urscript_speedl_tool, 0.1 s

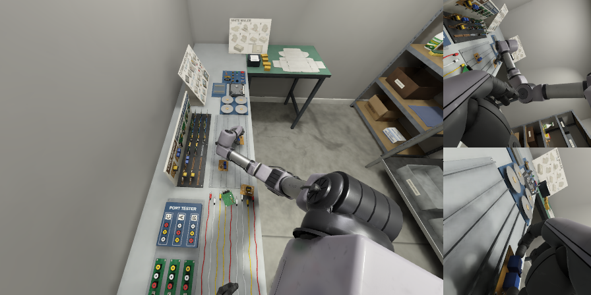R 110 761 559, 48 88 7, 5 -11 99, 23, tips 15 20 109, 23 73 109, 5 44 64, -12 41 57, -28 39 52. L 51 570 -165, 92 -22 32, 28 -19 -94, 96, tips 15 12 123, 26 -105 124, 5 -106 125, -16 -106 122, -40 -102 103. Base. Head -57 57. Camera 805, 0 84 54, 100 0 0

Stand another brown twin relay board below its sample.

speedl(in_tool([0.179, -0.144, -0.151, 0.01, 1.12, 0.08]), a=5) # right
rq_move(232) # right
set_thumb([0.000, 0.000, 0.000]) # right
set_index([0.000, 0.000, 0.000]) # right
set_middle([0.000, 0.000, 0.000]) # right
set_ring([0.000, 0.000, 0.000]) # right
set_little([0.000, 0.000, 0.000]) # right
speedl(in_tool([0.000, 0.000, 0.000, 0.00, 0.00, 0.00]), a=5) # left
rq_move(0) # left
set_thumb([0.000, 0.000, 0.000]) # left
set_index([0.000, 0.000, 0.000]) # left
set_middle([0.000, 0.000, 0.000]) # left
set_ring([0.000, 0.000, 0.000]) # left
set_little([0.000, 0.000, 0.000]) # left
set_base([0.000, 0.000, 0.00])
set_head([0.00, 0.00])
